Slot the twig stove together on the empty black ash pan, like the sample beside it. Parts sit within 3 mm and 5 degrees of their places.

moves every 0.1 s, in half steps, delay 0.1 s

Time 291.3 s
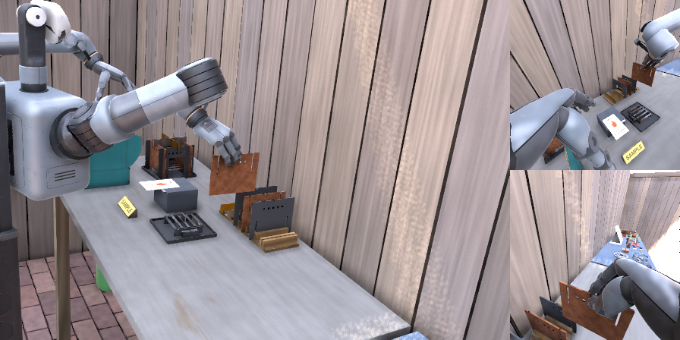C519 R497617620550584521555488417000t517539623i524553625m506551624r487548621e480552553 L399601688518589457406504467096t517513622i529394623m506393625r482393621e281572677

R409548498500500500500e486476580
R421564499e482482594
R436578498e485498600
R455584498
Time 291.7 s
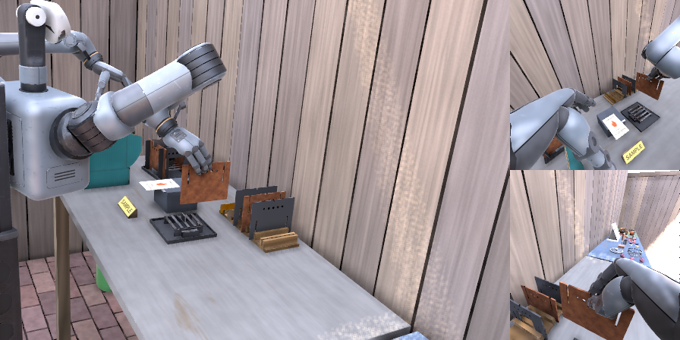C519 R478627620551583521555487418000t517539623i524553625m506551624r487548621e477547571 L399601688518589457406504467096t517513622i529394623m506393625r482393621e281572677

R472582499
R486564499
R494542497500498500500
R497520497
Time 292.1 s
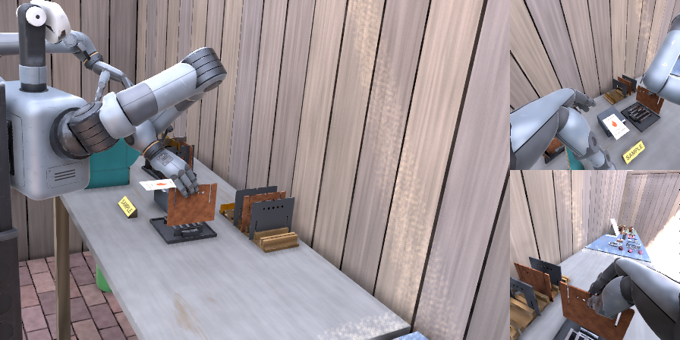C519 R471645621551583521555487417000t517539623i524553625m506551624r487548621e477553588 L399601688518589457406504467096t517513622i529394623m506393625r482393621e281572677

hold
hold
hold
hold
